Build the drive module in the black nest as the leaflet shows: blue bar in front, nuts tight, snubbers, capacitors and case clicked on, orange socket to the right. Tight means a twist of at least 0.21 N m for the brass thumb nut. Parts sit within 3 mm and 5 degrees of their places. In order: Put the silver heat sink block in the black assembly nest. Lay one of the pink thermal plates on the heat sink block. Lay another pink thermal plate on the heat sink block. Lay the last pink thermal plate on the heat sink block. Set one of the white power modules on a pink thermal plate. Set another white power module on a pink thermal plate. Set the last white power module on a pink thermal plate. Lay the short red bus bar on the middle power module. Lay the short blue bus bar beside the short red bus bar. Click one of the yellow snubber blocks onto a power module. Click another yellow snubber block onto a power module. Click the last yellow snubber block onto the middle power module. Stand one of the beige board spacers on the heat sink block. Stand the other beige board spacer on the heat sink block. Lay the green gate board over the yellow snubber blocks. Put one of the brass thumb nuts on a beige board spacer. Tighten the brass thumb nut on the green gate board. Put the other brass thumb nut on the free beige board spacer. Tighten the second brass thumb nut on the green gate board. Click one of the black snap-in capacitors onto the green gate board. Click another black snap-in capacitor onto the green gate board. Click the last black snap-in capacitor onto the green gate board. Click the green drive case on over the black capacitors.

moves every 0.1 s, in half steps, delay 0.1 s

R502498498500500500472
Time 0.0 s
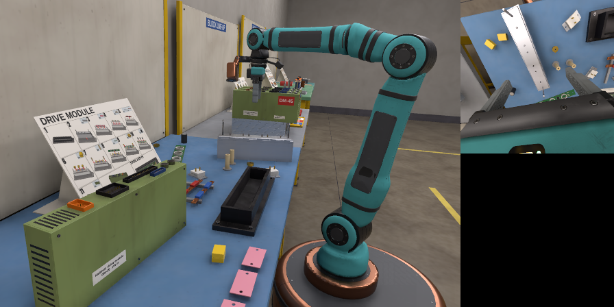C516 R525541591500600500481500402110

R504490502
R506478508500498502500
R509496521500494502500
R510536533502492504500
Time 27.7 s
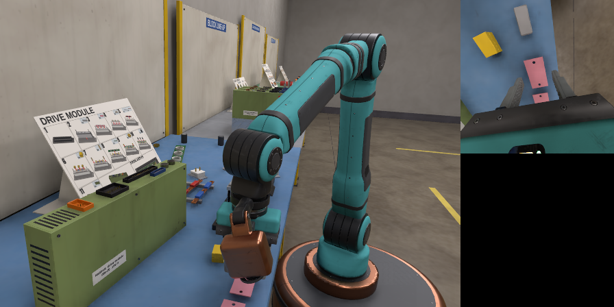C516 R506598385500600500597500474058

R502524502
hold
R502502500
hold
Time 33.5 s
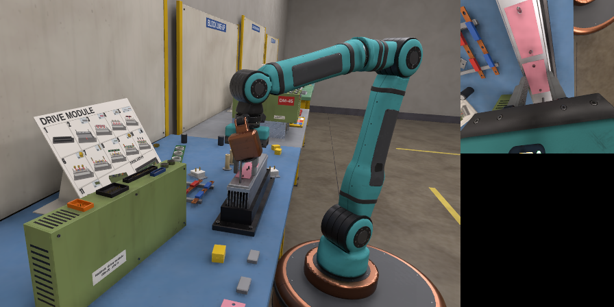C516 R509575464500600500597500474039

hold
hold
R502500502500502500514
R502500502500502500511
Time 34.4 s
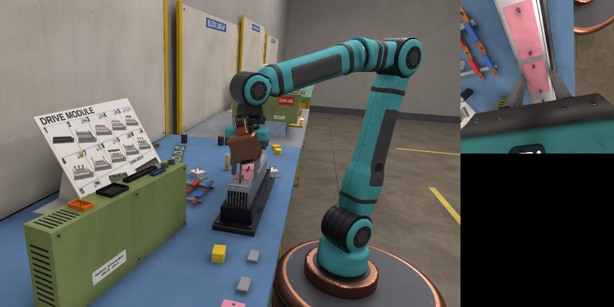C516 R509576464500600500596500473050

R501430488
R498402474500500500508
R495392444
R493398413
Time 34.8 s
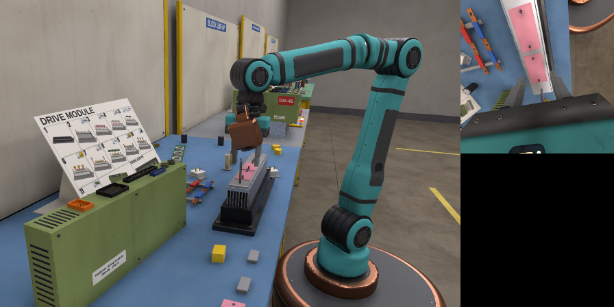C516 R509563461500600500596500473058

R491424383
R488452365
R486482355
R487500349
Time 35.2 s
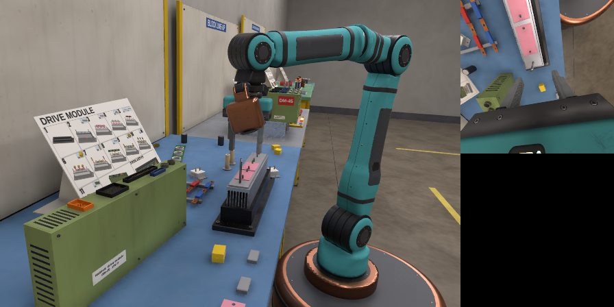C516 R507553441500600500596500473058

R487516349
R489526351
R486534353
R488538353
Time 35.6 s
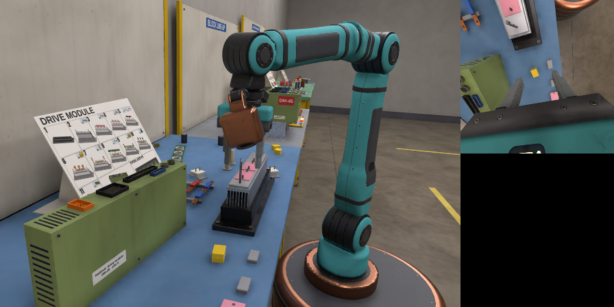C516 R504557417500600501596500473058

R488540353
R488542353
R486546355
R486552359
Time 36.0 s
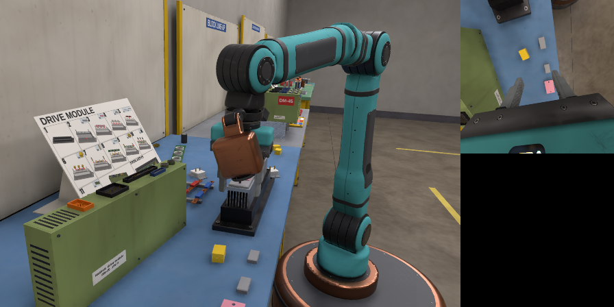C516 R502563394500600501596500473058

R488564365
R489576373498502500500
R491592387
R491602405
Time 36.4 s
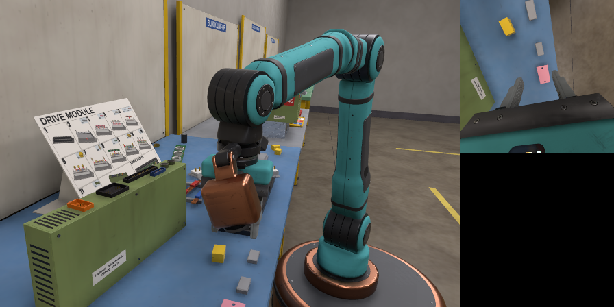C516 R500575373500600501596500473058

R494604432
R499596456
R501572478
R502550492
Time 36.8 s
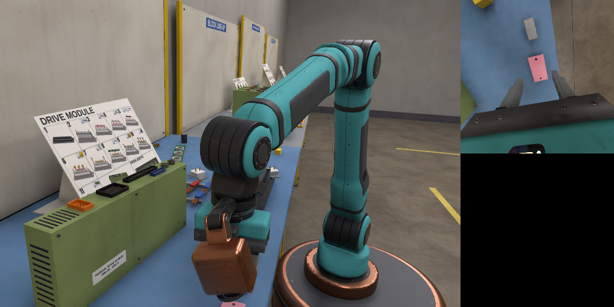C516 R499591363501600500596500472058

R500526498
hold
hold
hold
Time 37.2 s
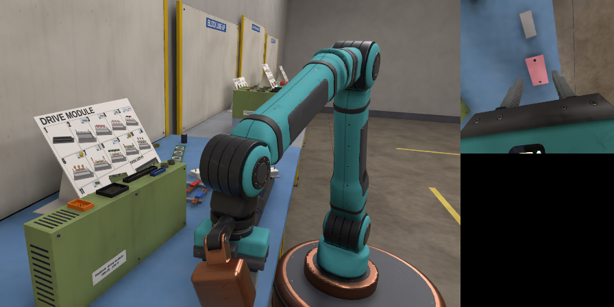C516 R499594363500600500596500472058

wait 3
R504506502
R506516502500500502500
R506528502
R504536500
R502534500
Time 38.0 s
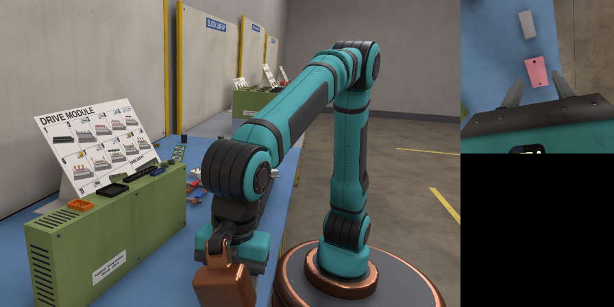C516 R499597363500600500596500472058

R502526500
R502514502
hold
hold
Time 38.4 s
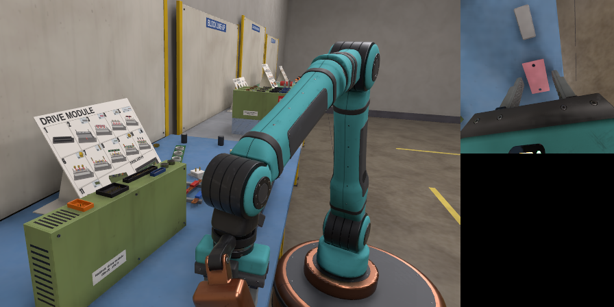C516 R499602363500600500596500472058

hold
R502496502500498500460
R502496502500498500460
R502496502500500500460
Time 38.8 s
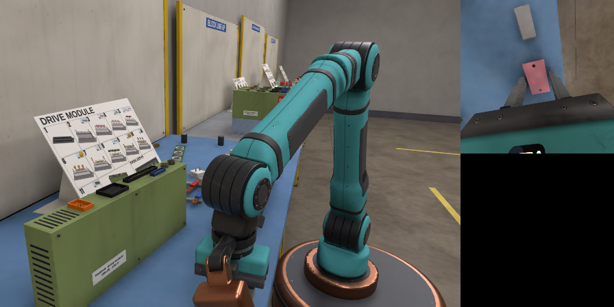C516 R499602363500600500596500473039

R502496500500500500490
R502496500500500500490
R502496500500500500490
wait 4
R502482502
R502462502
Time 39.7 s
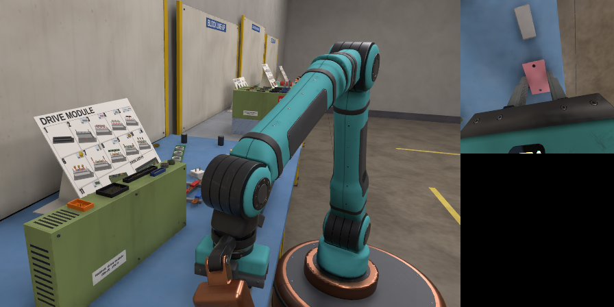C516 R499602363500600500596500473039

R504426508
R505396516
R506376530
R509368549
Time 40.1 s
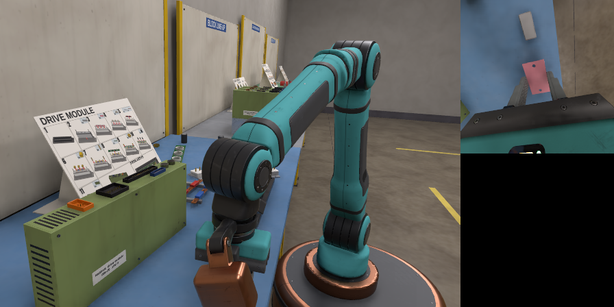C516 R499591364500600500596500473039

R512372571
R517380589
R520394607
R521410619
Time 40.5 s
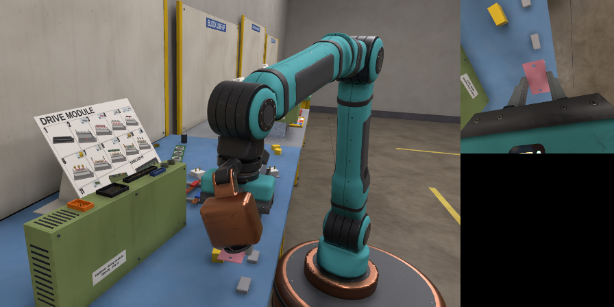C516 R501571375500600500596500473039

R520424631
R522436636
R524448642
R524456644
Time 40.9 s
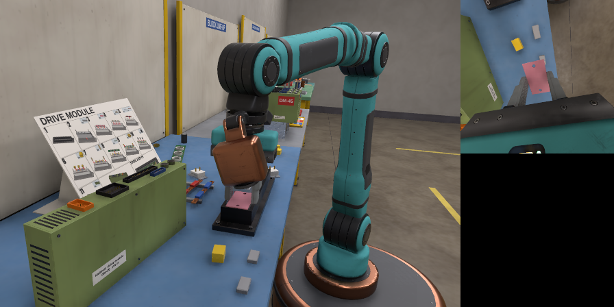C516 R504559396500600500596500473039

R524466648502498500500
R523472650
R525478650
R525482650
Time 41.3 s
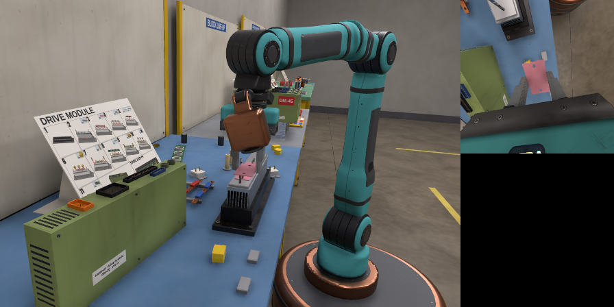C516 R507554419500600500596500474039

R525484650
R523486650
R523486650
R523488650
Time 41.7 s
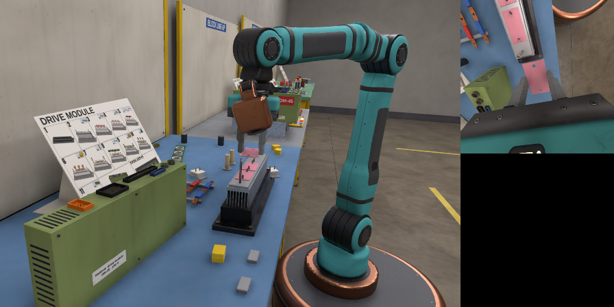C516 R511551443500600500596500474039

R523488652
R523488652
R523492652502498502500
R523498650
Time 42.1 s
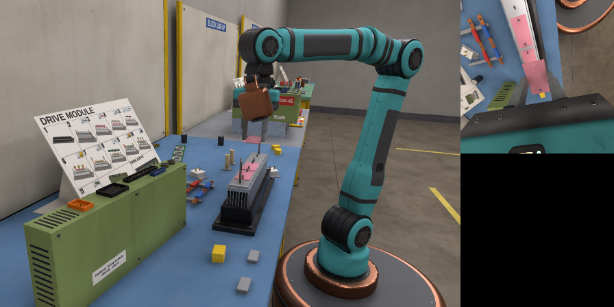C516 R514550467500600499597500474039

R524514648
R524530644502500500500
R521556627
R516578607
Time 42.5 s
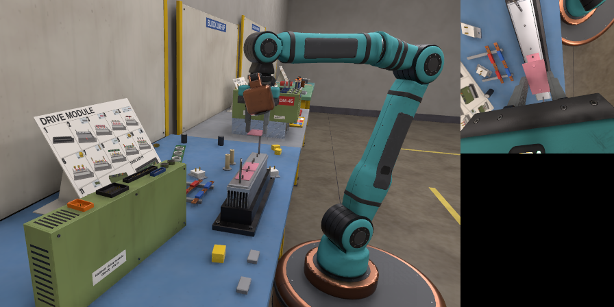C516 R518552490500600499597500475039

R512590575
R507590547
R503572522
R501552510
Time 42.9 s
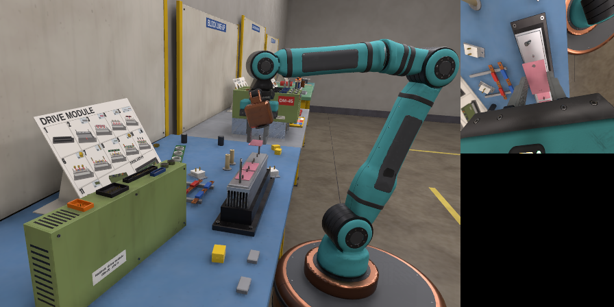C516 R520566503500600500597500474039

R500528502
R502512500
hold
hold
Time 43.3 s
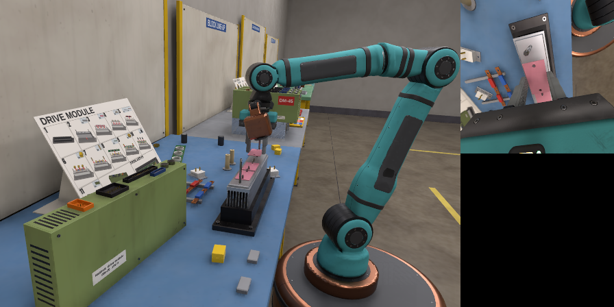C516 R520571503500600500597500474039

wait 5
R500500498
hold
hold
hold
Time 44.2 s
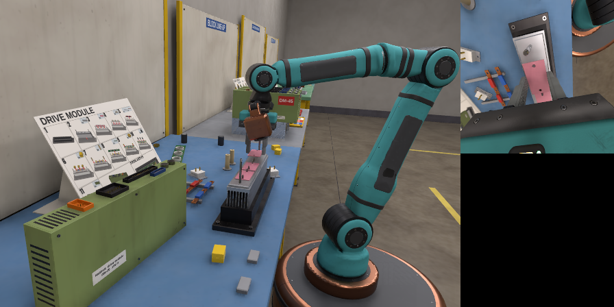C516 R520571503500600500597500474039

hold
R502502500
R504506500
R504512500
R504514500
R502514500
